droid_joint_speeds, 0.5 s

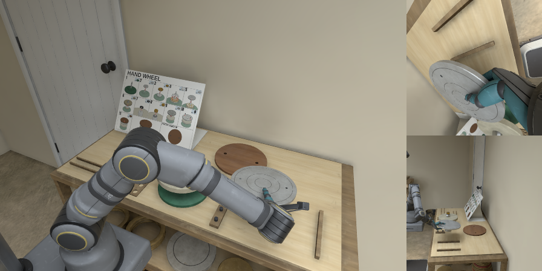R joints 66 32 -7 93 62 73 60, 383 -368 145, 94 33 2, 1 1 -100, 4, tips 14 32 104, 19 48 105, 7 49 105. Torso joints 450. Base. Camera -189 -417 701, 77 33 -55, 41 -91 2

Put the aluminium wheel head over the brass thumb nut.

[-0.15, -0.63, 0.10, 0.65, -0.03, 0.06, -0.07, 1.00, 0.000, 0.000, 0.000, 0.000, 0.000, 0.000, 0.000, 0.000, 0.000, 0.000, 0.000, 0.000, 0.000]
